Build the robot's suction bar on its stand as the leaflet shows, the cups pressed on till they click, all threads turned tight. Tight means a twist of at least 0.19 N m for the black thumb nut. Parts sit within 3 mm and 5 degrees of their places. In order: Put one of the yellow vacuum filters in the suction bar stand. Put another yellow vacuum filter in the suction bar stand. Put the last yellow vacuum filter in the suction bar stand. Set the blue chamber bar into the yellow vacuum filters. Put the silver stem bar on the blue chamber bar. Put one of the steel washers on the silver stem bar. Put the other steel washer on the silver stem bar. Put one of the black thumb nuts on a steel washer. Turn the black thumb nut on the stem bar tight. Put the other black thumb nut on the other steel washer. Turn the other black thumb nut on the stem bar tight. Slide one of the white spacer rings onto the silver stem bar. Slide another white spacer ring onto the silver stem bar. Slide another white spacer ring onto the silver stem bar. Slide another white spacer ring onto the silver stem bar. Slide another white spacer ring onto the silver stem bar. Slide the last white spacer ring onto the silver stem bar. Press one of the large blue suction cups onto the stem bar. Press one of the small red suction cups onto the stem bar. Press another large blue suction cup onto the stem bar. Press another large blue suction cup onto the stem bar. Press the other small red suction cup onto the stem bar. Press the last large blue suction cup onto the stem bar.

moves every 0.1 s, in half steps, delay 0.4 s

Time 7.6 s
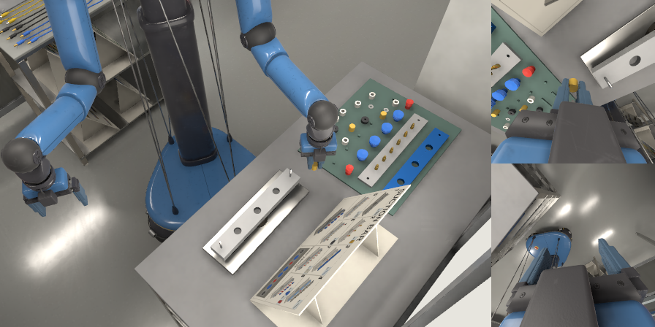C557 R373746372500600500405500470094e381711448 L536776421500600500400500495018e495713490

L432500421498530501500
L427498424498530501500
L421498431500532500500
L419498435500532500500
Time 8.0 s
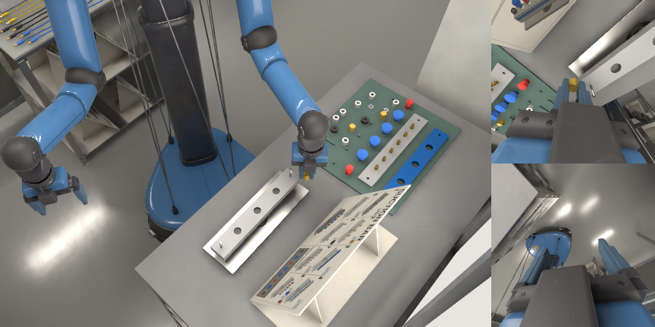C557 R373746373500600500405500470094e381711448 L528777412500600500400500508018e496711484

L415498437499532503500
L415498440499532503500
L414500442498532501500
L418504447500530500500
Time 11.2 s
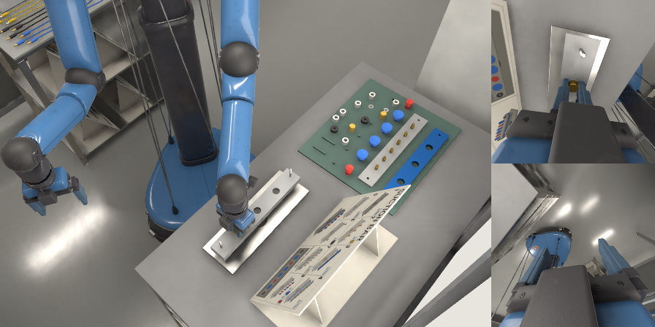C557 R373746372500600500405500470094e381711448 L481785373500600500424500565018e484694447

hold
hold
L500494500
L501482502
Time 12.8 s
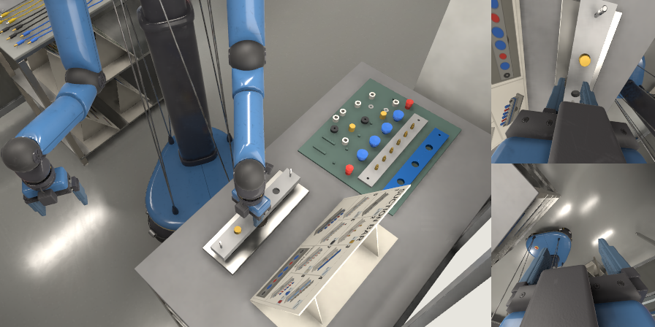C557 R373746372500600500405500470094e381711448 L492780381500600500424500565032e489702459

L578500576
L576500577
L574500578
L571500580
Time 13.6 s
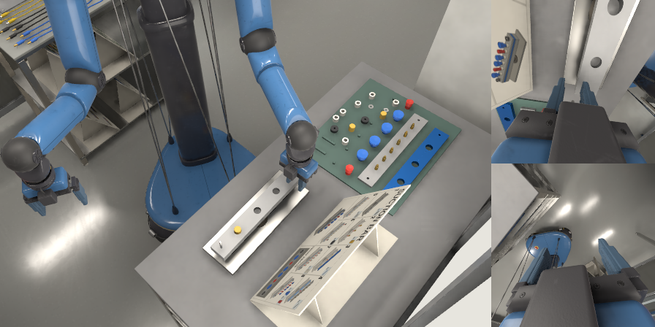C557 R373746372500600500405500470094e381711448 L526780413500600500424500565032e495712487

L565500585
L565498585
L566500587
L565500585
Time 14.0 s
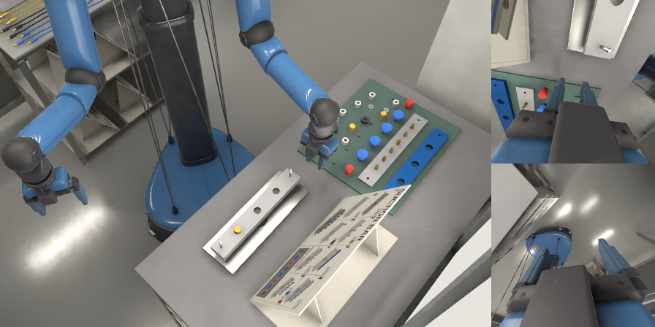C557 R373746372500600500405500470094e381711448 L541780431500600500424500565032e493713496

L565500585
L565502585
L561508578
L549524560
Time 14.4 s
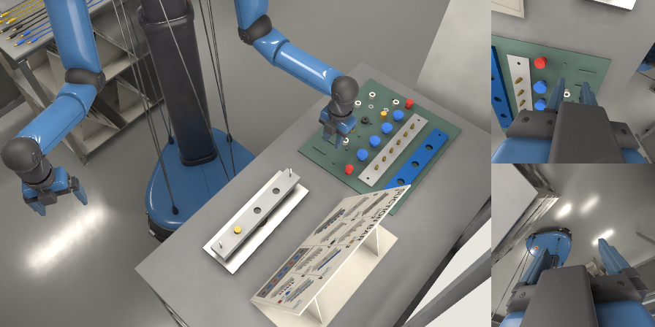C557 R373746372500600500405500470094e381711448 L554780448500600500424500565032e493714499

L532536542
L519536522
L508528507
L501516502
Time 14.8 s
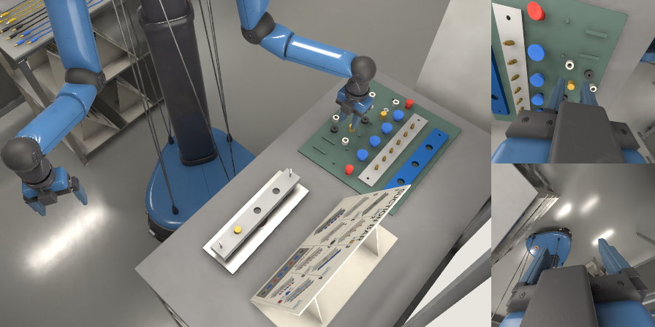C557 R373746372500600500405500470094e381711448 L567780466500600499424500565032e495714500

hold
hold
hold
L501504502
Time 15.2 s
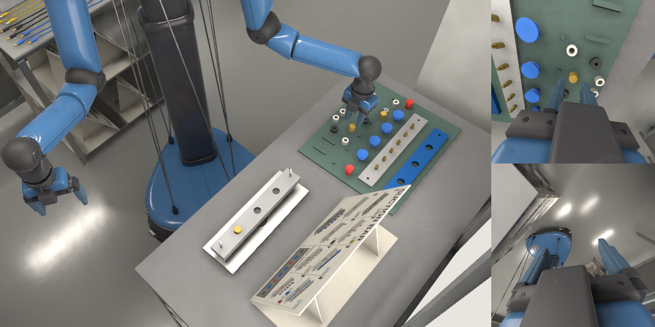C557 R373746372500600500405500470094e381711448 L572788472500600500424500565032e499713499

L501512502
L500524500
L500530500
L500528500
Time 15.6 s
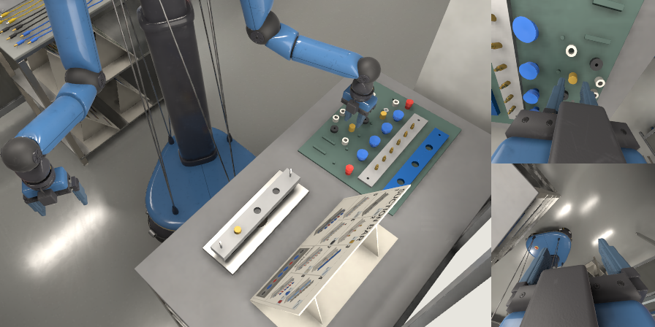C557 R373746372500600500405500470094e381711448 L572789472500600500424500565032e499713499

L500520500
L500510500
hold
hold
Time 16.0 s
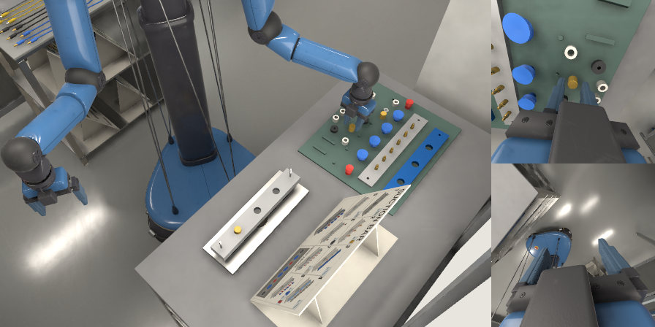C557 R373746372500600500405500470094e381711448 L572795472500600500424500565032e500713499

L500500500500500500478
hold
hold
hold
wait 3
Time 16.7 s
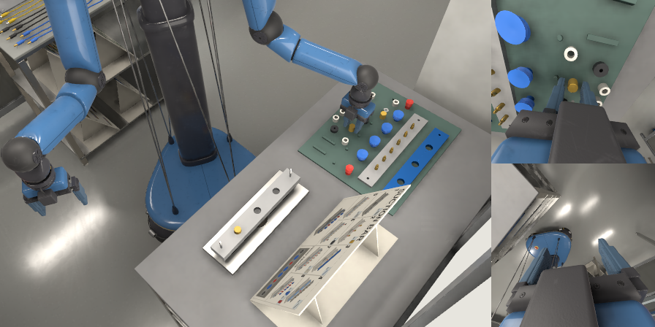C557 R373746372500600500405500470094e381711448 L572796472500600500424500565032e501713499

hold
L500480500
L497460499
L489444488
L477434471
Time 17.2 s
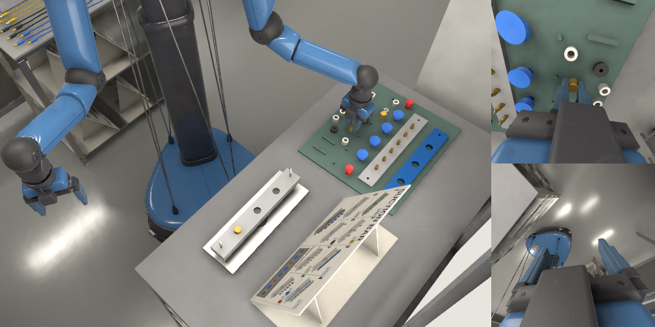C557 R373746372500600500405500470094e381711448 L572796472500600500424500565019e501713499

L462440448
L449454428
L439470417
L438480415
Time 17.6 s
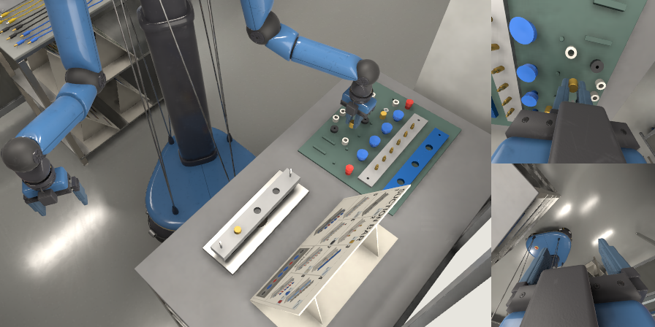C557 R373746372500600500405500470094e381711448 L571789471500600500424500564019e498713500

L442488418
L447494428
L462498448
L476500465
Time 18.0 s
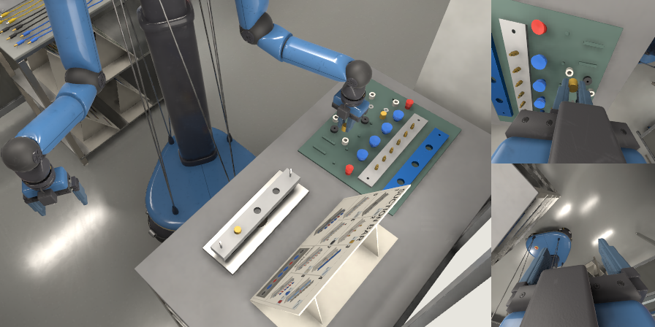C557 R373746372500600500405500470094e381711448 L559777454501600501424500565019e493714499

L481500474
L477500471
L465500453
L450500434
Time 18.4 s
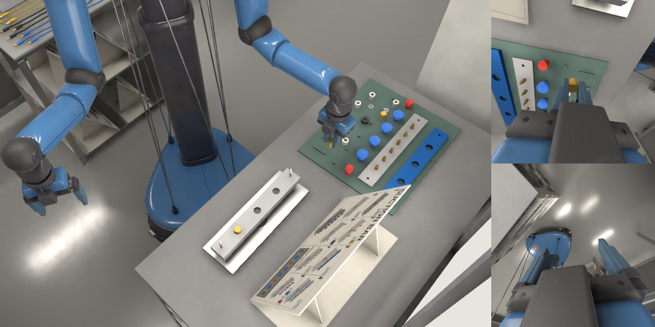C557 R373746372500600500405500470094e381711448 L550776442500600501424500565019e493714498

L439500422
L432498417
L428500418
L426500419
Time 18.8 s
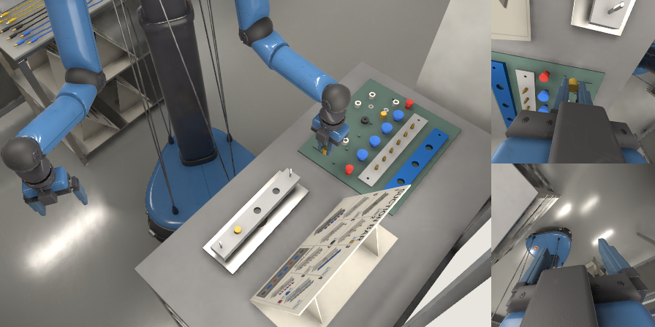C557 R373746373500600500405500470094e381711448 L543776432500600500424500564019e494713494

L424498423
L421498427
L415500432
L412500439
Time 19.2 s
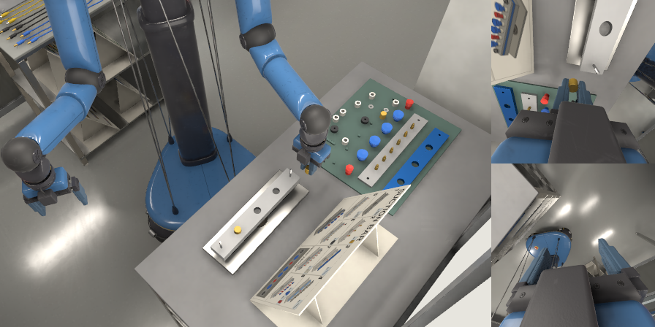C557 R373746372500600500405500470094e381711448 L530776417501600501424500565019e495712488

L414504447
L423506455
L446510468
L470514482
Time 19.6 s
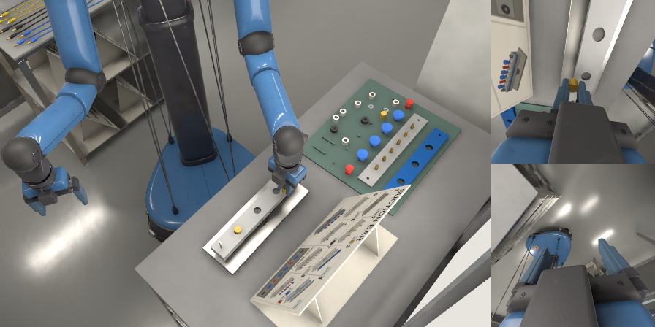C557 R373746372500600500405500470094e382711448 L510776399501600500424500565019e492709475

L487510493
L497502499
hold
hold
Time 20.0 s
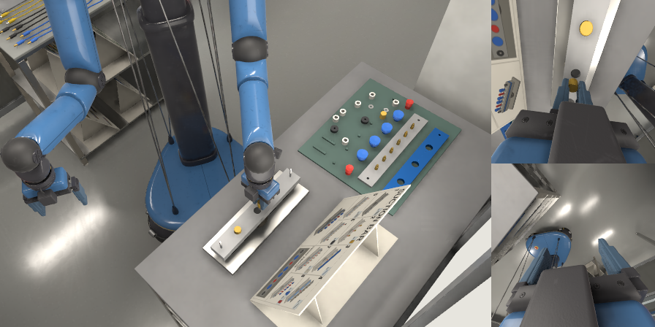C557 R373746372500600500405500470094e381711448 L495778390500600500424500565019e489707468

hold
L500502500
L500506500500502500500
L499508498
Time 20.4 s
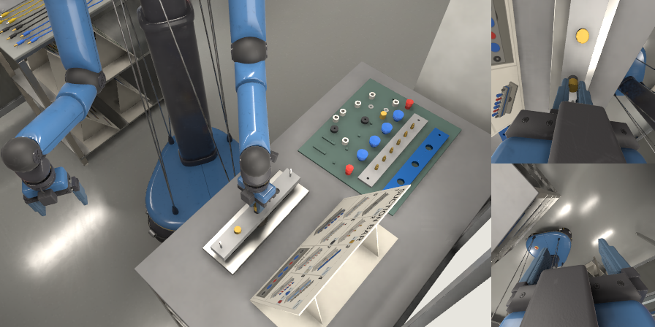C557 R373746372500600500405500470094e381711448 L494779390500600500424500565019e489707468

L500510500
L500510500
L500510500
L500508500
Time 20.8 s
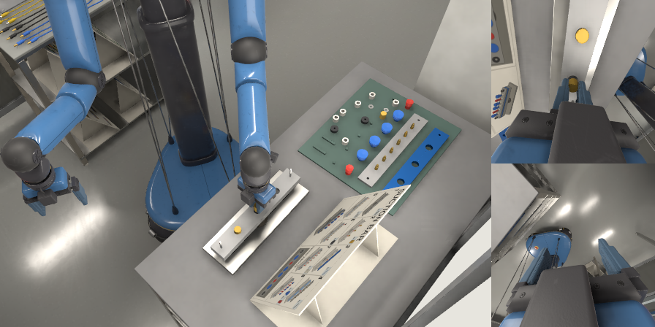C557 R373746372500600500405500470094e381711448 L494781389500600500424500565019e489707468

L501508502
L501510502
L500510500
L500510500
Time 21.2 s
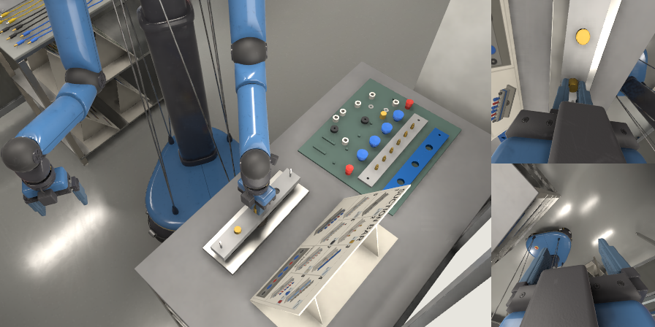C557 R373746372500600500405500470094e381711448 L494783389500600500424500565019e489706467

L500508500
L500500500
hold
L500500500
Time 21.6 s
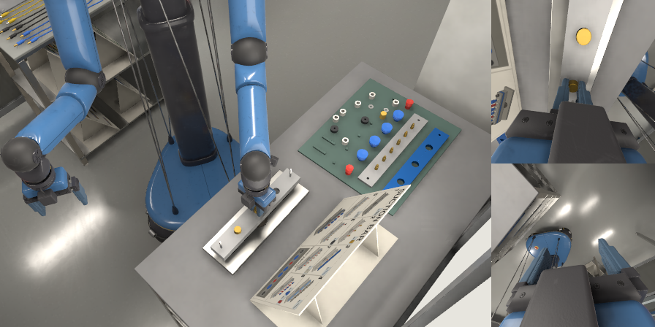C557 R373746372500600500405500470094e381711448 L494785389500600500424500565019e489706467

hold
hold
hold
L500500500500500500513
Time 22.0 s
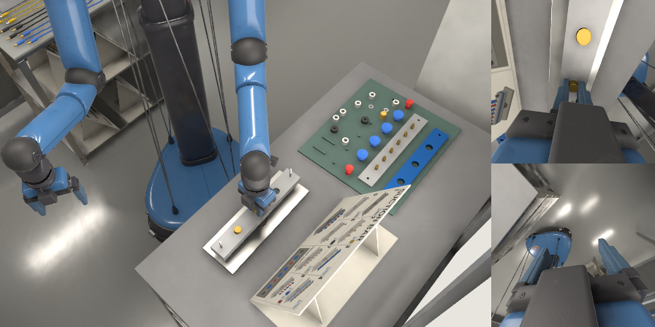C557 R373746372500600500405500470094e381711448 L494785389500600500424500565019e489706467

L500500500
hold
hold
hold
hold
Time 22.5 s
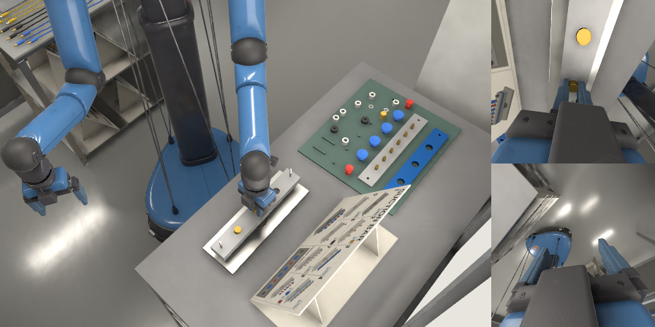C557 R373746372500600500405500470094e381711448 L494785389500600500424500565019e489706467

L501496502
L501484502
L504474507
L520476523500502500500
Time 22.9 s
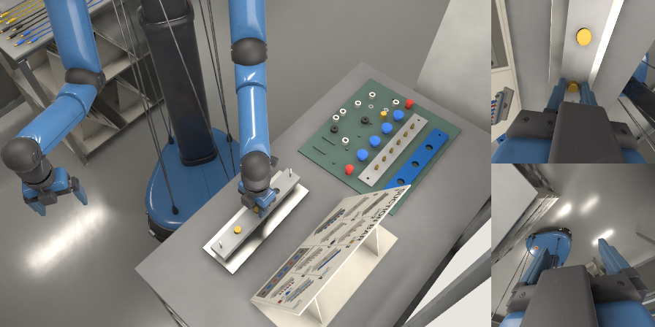C557 R373746372500600500405500470094e381711448 L494785389500600500424500565032e489706467

L536486542500504500500
L548494558500506500500
L550496562500508500500
L538498548500506500500
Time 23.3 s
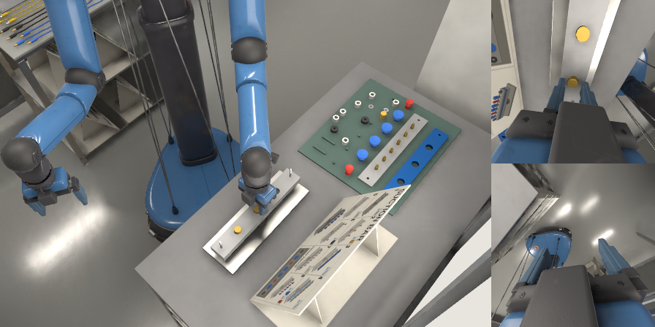C557 R373746372500600500405500470094e381711448 L496781392500600500425500566032e490708470

L524500532
L521502525502502499500
L528500530500504500500
L543500549500506500500
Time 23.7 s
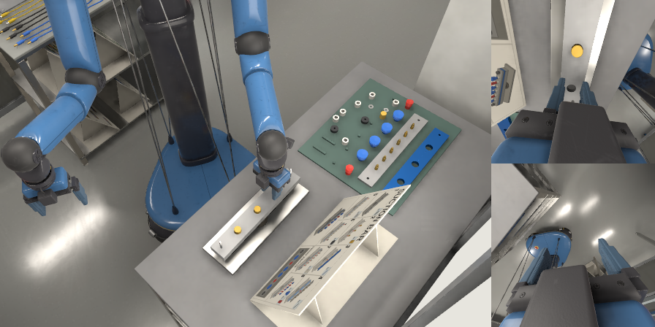C557 R373746373500600500405500470094e381711448 L505779403500600500428500569032e491711480

L558500569500508500500
L569500581500510500500
L575500582502510499500
L576500581502510499500
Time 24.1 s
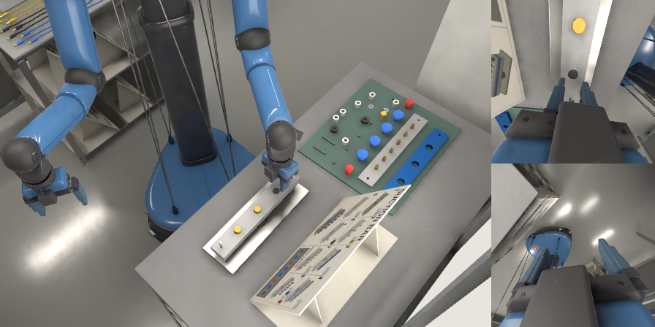C557 R373747372500600500405500470094e381711448 L511780409500600500429500571032e491712486

L575500580500510500500
L577500579501510497500
L581500577501510497500
L582500576502508499500
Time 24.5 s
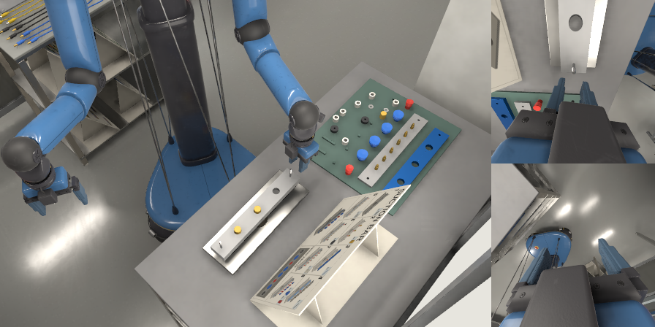C557 R373746373500600500405500470094e381711448 L529780429499600500436500576032e490714498

L586500574502508499500
L589500572501510497500
L588500570501510497500
L589500568502510499500
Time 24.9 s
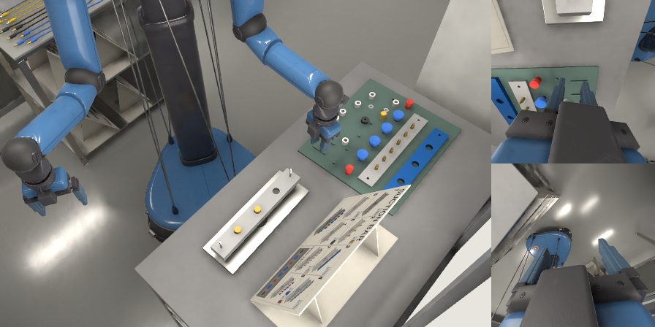C557 R373746372500600500405500470094e381711448 L543780444499600500441500580032e489714502

L593500566502510499500
L595498562502510499500
L595500562502510499500
L594502563499510498500
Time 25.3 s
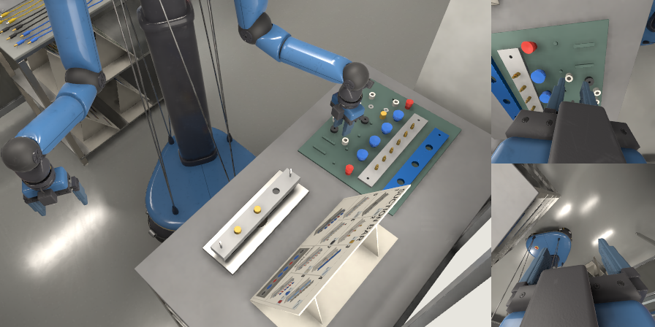C557 R373746372500600500405500470094e381711448 L562780460500600500446500584032e493714500

L591508562499510498500
L582520553502508499500
L567530543502506499500
L542534527
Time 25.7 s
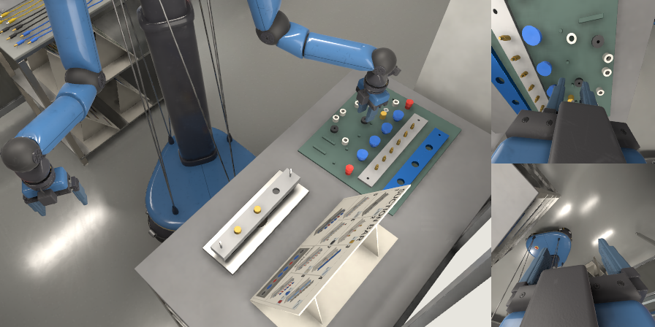C557 R373746372500600500405500470094e381711448 L585780475499600499454500589032e509711497

L519528510501502497500
L505514502
hold
hold
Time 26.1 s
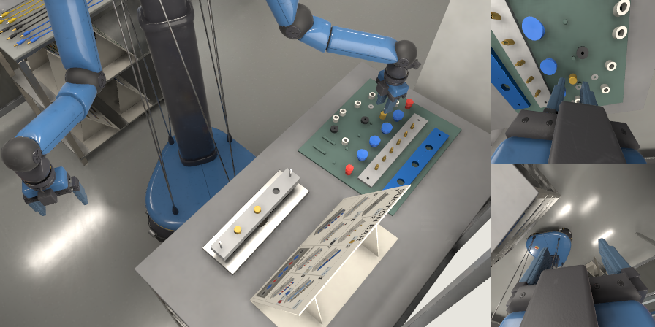C557 R373746372500600500405500470094e381711448 L598785485499600500458500591032e521707498

hold
L500508500
L500516500
L500522500
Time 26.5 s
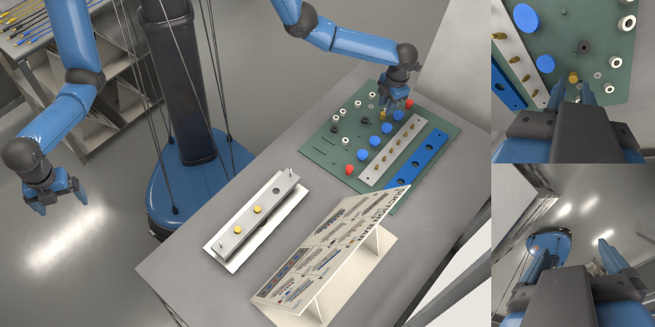C557 R373746372500600500405500470094e381711448 L600788485500600500459500591032e524706498

L498528501
L498528501
L500522500
L500510500
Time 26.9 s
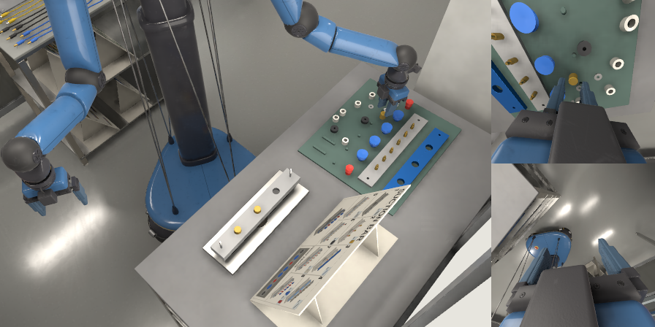C557 R373746372500600500405500470094e381711448 L600791485500600500459500591032e525705497

L500502500
hold
L500500500500500500478
hold
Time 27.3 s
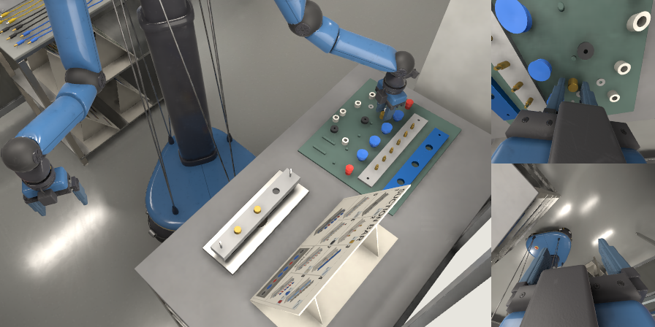C557 R373746372500600500405500470094e381711448 L599796485500600500459500591032e528704497

hold
hold
hold
hold
hold
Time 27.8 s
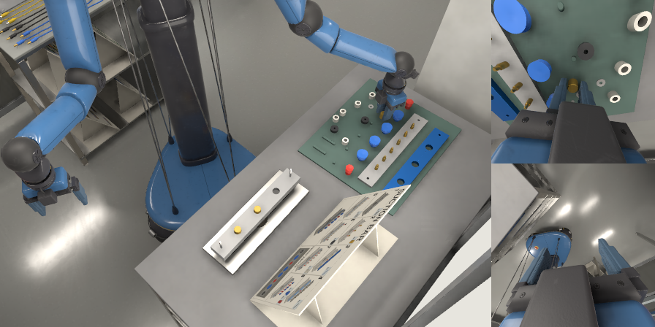C557 R373746372500600500405500470094e381711448 L599796485500600500459500591019e528704497

hold
L500480500
L499460498
L489444488
L477438470501498502500
L460442447501494502500
L447454428500490500500
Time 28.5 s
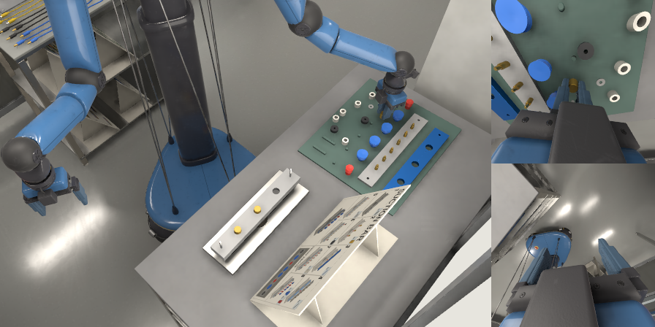C557 R373746372500600500405500470094e381711448 L600793485500600500459500591018e525705497

L441470416498490501500
L439480413499490503500
L440488414499490503500
L443494421498490501500
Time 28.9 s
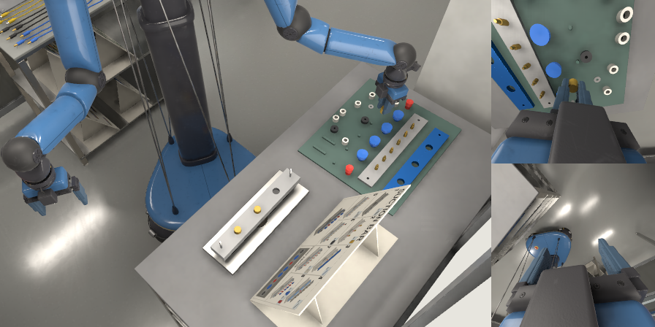C557 R373746373500600500405500470094e381711448 L595782479500600500457500590018e518708496

L457498442500492500500
L469500460500494500500
L480500472498496501500
L482500476
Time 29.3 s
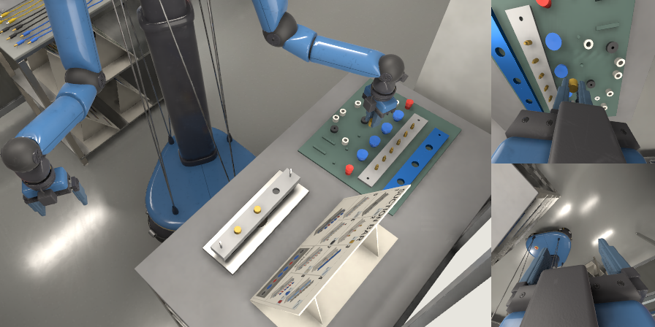C557 R373746372500600500405500470094e381711448 L582777460500600500450500587018e510711493

L472500461500496500500
L457500442500492500500
L443498429500490500500
L432498421498490501500
